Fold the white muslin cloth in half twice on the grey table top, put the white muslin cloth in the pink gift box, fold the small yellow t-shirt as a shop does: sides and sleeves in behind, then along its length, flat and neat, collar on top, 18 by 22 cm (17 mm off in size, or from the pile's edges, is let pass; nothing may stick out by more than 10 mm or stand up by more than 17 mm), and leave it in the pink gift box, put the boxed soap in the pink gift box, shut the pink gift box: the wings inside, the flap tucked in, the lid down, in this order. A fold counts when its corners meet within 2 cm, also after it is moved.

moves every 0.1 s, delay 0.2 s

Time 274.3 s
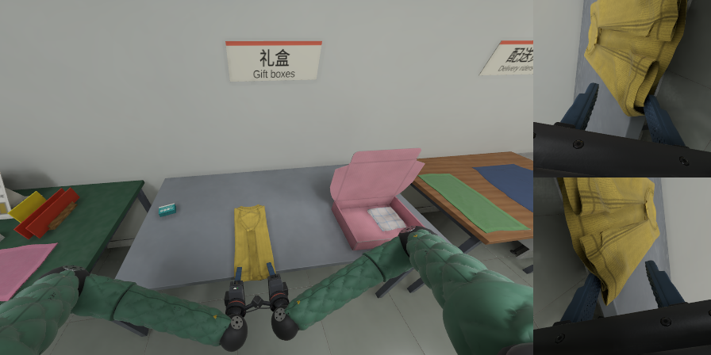C538 R502698339478538590494407537057e624632328 L471698334495537593505593463058e356637297

hold
hold
hold
hold
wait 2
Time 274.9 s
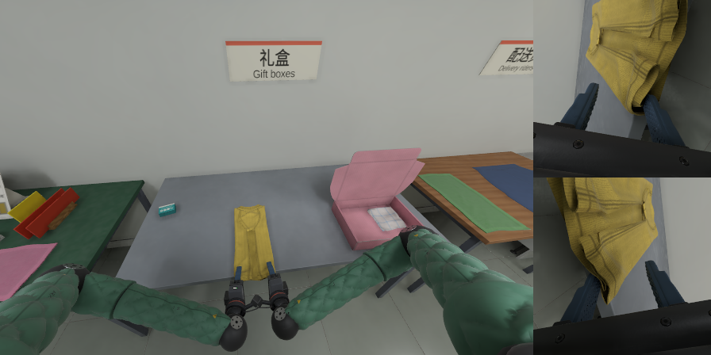C538 R502697339478538590494407537057e624632328 L471698334495537593505593463058e356636298

R500499497501500500497 L501499498501500500497
R501499495502500500496 L501499496502500500500
R501499494503500500500 L501499494503500501497
R501499494503500501496 L501498493503500501500
R501499494503500501500 L501499494503500500496
R501499495503500500496 L501500495502500500500
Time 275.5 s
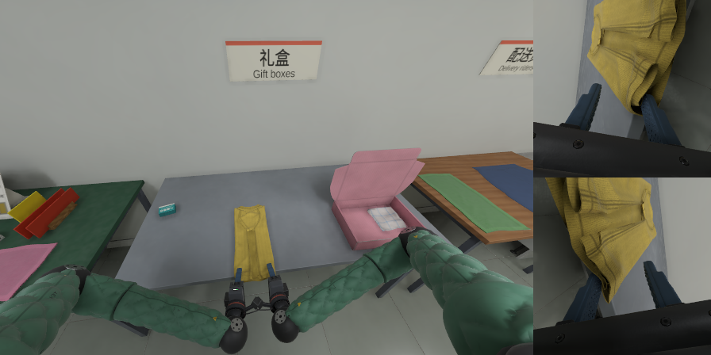C538 R502697338478535591495406535049e623633327 L471698333495535594505594466052e357638297

R500499498e497499503 L500500498501500500496
R500500501500500500496e497497504 L499500501
R499500504 L499500504500500500496
R499500505500500500496 L499499506
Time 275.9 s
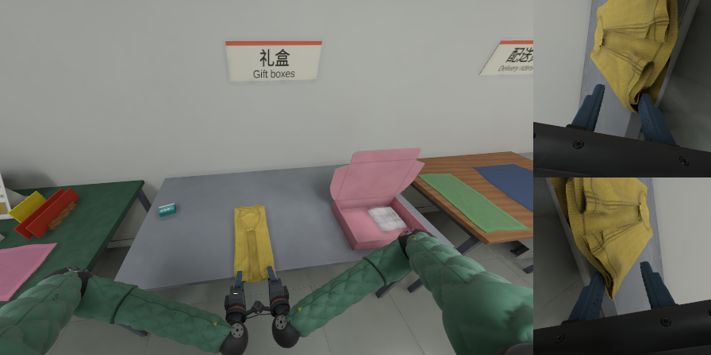C538 R502698337478532592495405532041e622633328 L472698332495532594505595468044e357638297

R499500506 L499499506500500500497
R500500505 L499500505500500500496
R500500504 L500500504
hold
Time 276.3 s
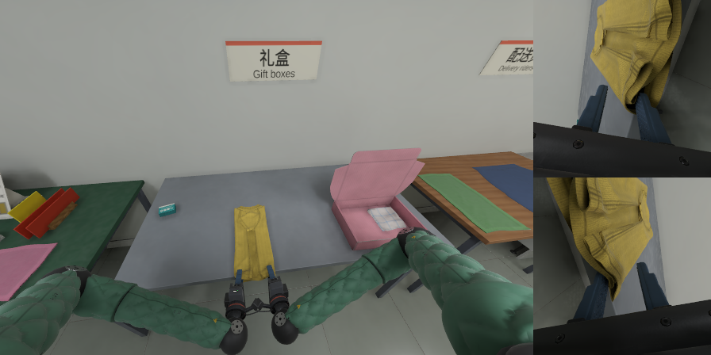C538 R502698339478532592495405532037e623633328 L471698334495533594505594468036e357637297

R500499500 L500499500
hold
hold
hold
R500499498500500500497 L501499498
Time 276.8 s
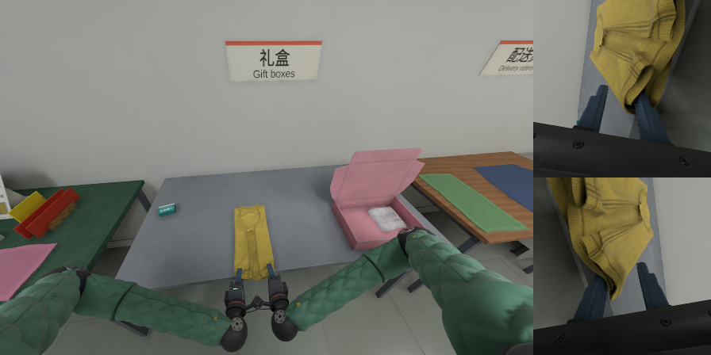C538 R502698340478532592495405532037e623633328 L471699335495533594505594468036e357637297

R500500496500500500496 L501500496501500500496
R501501494500500500496 L501501494e503500503
R501501493500500500496 L501501493e503501502
R501501494500500500496 L501501494500500500496
R501502494500500500496 L501503493
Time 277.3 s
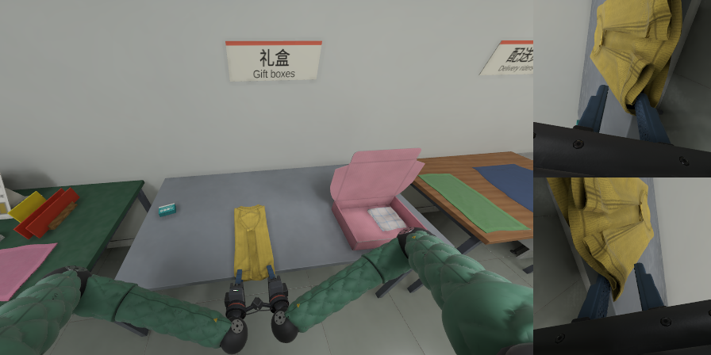C538 R502699339478533592495405532029e623634327 L471699334495532595505595468032e358638297

R501503494500500500496 L501503494500500501496
R501503494500500500496 L501503495
R501502495501500500496 L501502496500500500496
R501502496501500500496 L500502496
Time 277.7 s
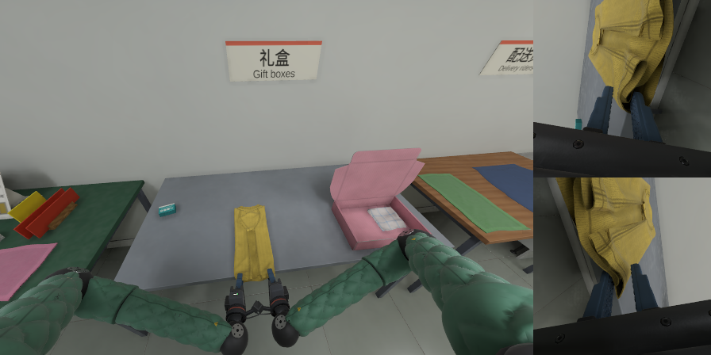C538 R502700336478533592495406532021e622635326 L472701332495532595504595468024e358639296

R500501498500500500496e497499503 L500501497500500500495
hold
hold
R500499499500500500497 L500499499500500500497
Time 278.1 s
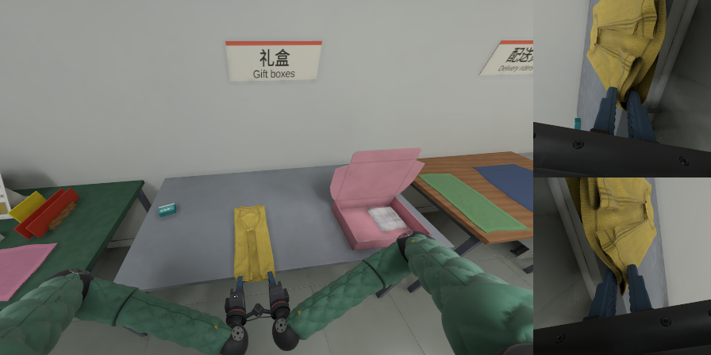C538 R502701336478532592495405532015e622635327 L472702331495532595504595468015e358640296

hold
R500499498
hold
hold
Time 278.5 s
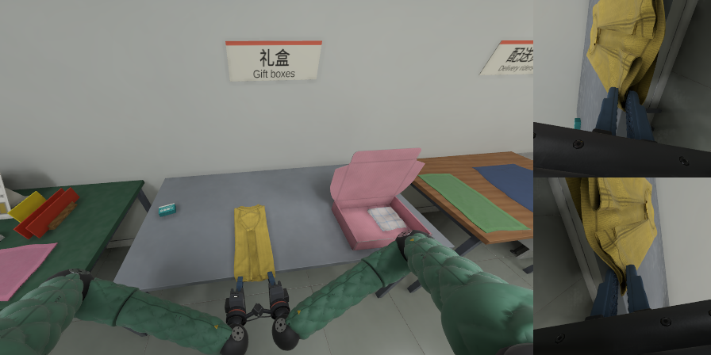C538 R502701335478533592495405532012e622635326 L472702331495532595504595468012e359640296

hold
R500501500500500500497 L501501499500500500497
R500502500500500500505 L501502499500500500505
R500502499500500500505
R500500498500500500505 L500500499500500500497
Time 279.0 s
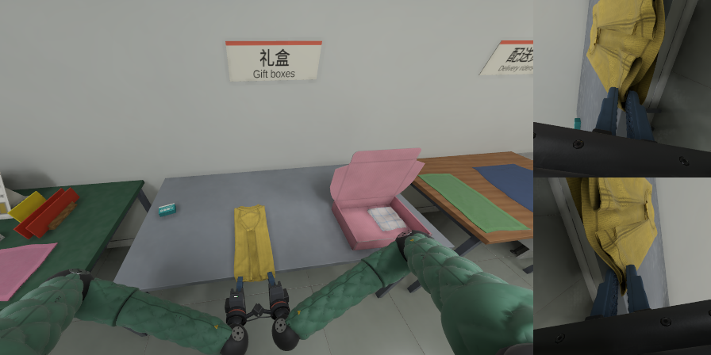C538 R502702335478533592495405532007e622636326 L472702331495532594504595468011e359640296

R500500499500500500505 L500500499
R500499499500500500505
hold
hold
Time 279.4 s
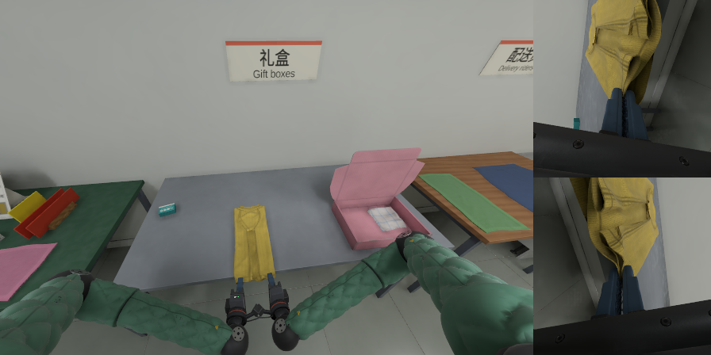C538 R502703335478533592495406532004e622636326 L472703331495532594504595468004e359640296

L500499499500500500505
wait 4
R500496499498500500500 L500496500498500500500
R500493500495500500500 L500493500495500499500
R500488502492500499500 L500487502492500499500e493488506
R500484503490500498500 L500483503490500498500e492485507
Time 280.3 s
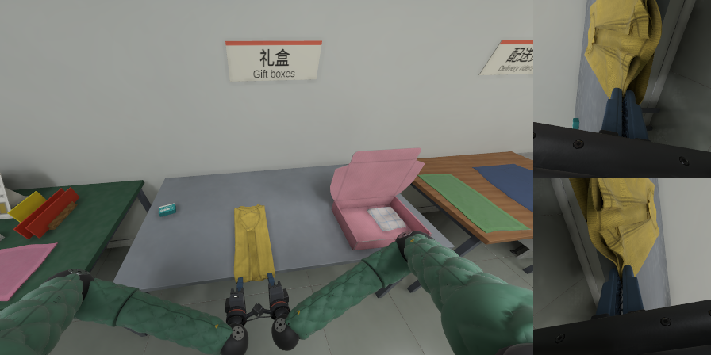C538 R502701335478536591495407536004e622635326 L472702331495536593505593464004e358639296

R500482504490500498500 L500482505490500498500e491484507
R500482505490500499500 L499483504490500498500e491484506
R499483505490500499500 L499483505490500499500
R499482506490500499500 L499482506489500499500
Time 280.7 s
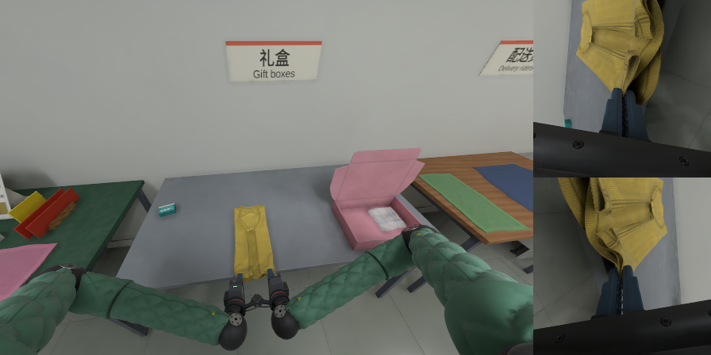C538 R502695337479549585493413549004e626629329 L471695333496549587507587451004e354634298

R499482507489500498500e505480512 L499482507489500499500
R499481509490500499500e504478513 L499481508490500498500
R498481509491500499500 L499481509491500498500
R499482508492500499500 L499482509492500499500
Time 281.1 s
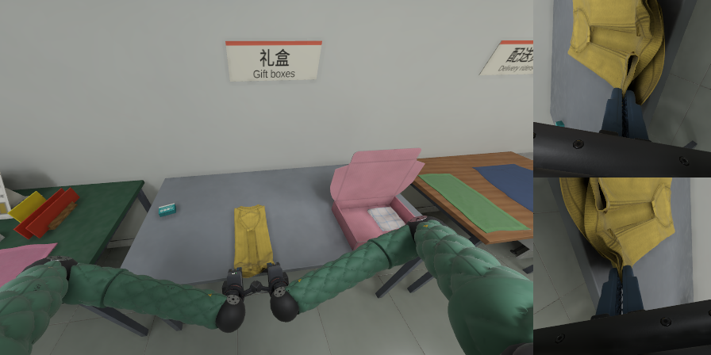C538 R502689340480560577491420560004e628623332 L471689335497560580508580440004e351629300

R499485506493500499500 L499486506494500499500
R500490503496500499500 L500490503496500500500
R500495501498500499500 L500494501498500500500
hold
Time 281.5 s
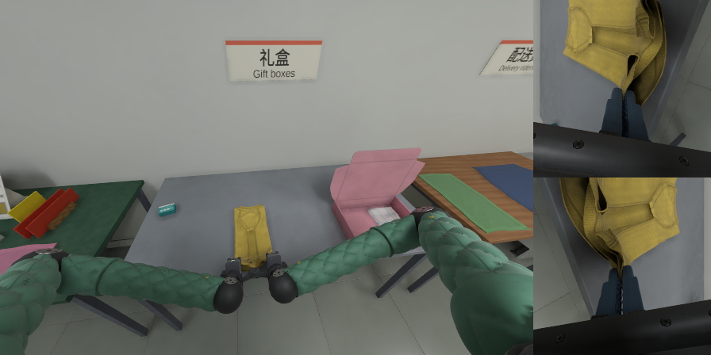C539 R501682343481569570490428568004e629616335 L470683339498569573510572432004e348622302

hold
hold
hold
R500494503497500500500 L500494502497500500500
R500488507494500499500 L499489506494500499500
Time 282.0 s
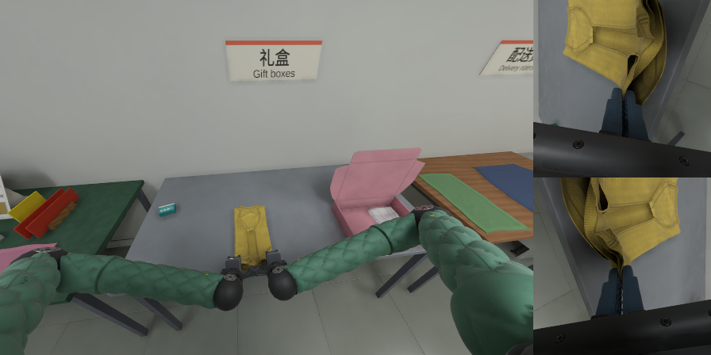C539 R501682343482569570490428569004e629615336 L470682339498569572510572431004e348622302

R499483511491500499500 L498483512491500499500e494479510
R499481513490500499500 L497481514489500499500e493476511
R499480515489500498500 L497480515488500498500e493475510
R499481516488500498500 L497481515488500498500e493476509
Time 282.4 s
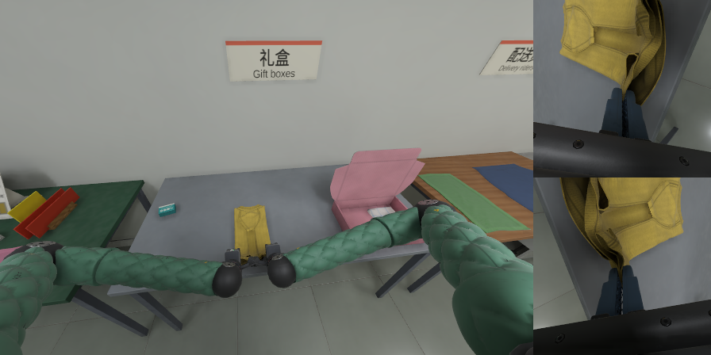C539 R501677348483577562489436576004e630609338 L470677343499577564511563423004e346615305

R498481516488500498500 L497481516489500498500e495477510
R498482517488500499500 L497482517489500498500
R498484517488500499500 L497484517488500499500
R499485518488500498500e497477510 L497485518488500499500
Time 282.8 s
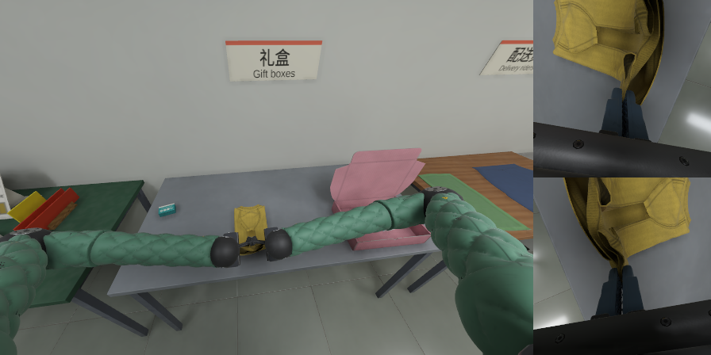C539 R500669355485587547487451586004e631599342 L468669350502587550512550414004e344606308

R499486518489500498500e496478510 L497486518489500498500
R498486520489500498500 L497486519488500498500
R497487519488500499500 L497486519488500498500
R497486520488500499500 L498486520488500498500
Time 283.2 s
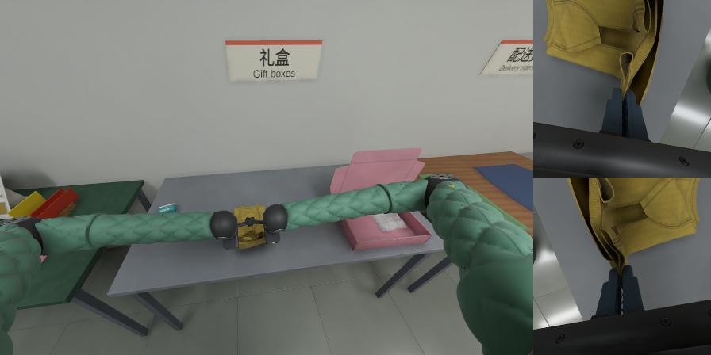C539 R499664363487594532486466593004e630590346 L467664358504594535513534407004e343599311

R497489520489500498500 L498489520489500499500
R497491520489500498500 L498491520489500499500
R497494521488501498500 L497494521489500498500
R497496522488501499500 L497496523489500498500
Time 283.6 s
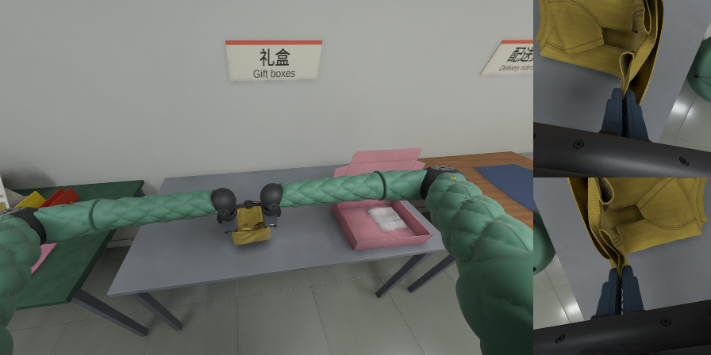C539 R498660370489598518486481597004e628586348 L466660366506598520514519403004e344595314

R497500523489500499500 L497500524489500498500
R497502525489500498500 L497502525489499499500
R497503526489500498500e479501511 L497503525489499499500
R496504526489500499500e477502511 L497504525489500499500e517501516
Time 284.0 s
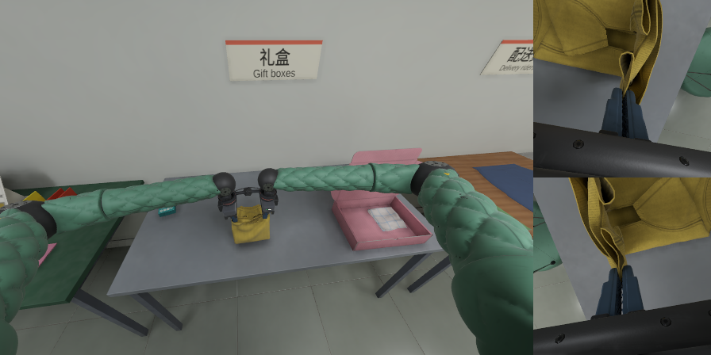C539 R496660382492600499486500599004e622584352 L464660377509600502514501401004e348593318

R497506524490500499500 L496506524489500498500e518502515
R497507524490500498500 L496506525489500498500
R498509523491500498500 L497509523491500499500
R497512523492500499500 L497512523492500499500
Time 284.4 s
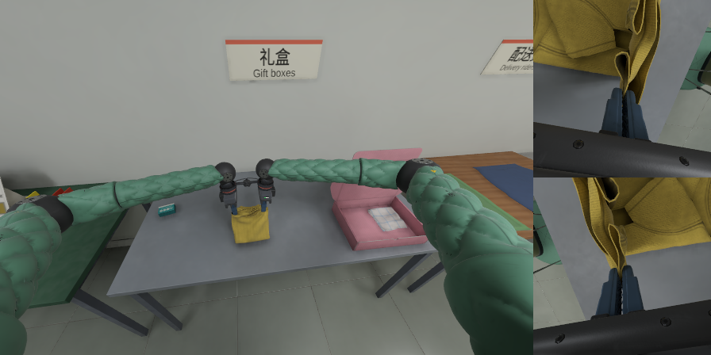C539 R495662391493599485486514598004e616585354 L463662386511599487515486402004e352593322

R497515522493500499500 L498515522493500499500
R497517521493500499500 L497517521493500499500
R498517520494500499500 L498518519494500499500
R498518519494500499500 L497518519494500499500
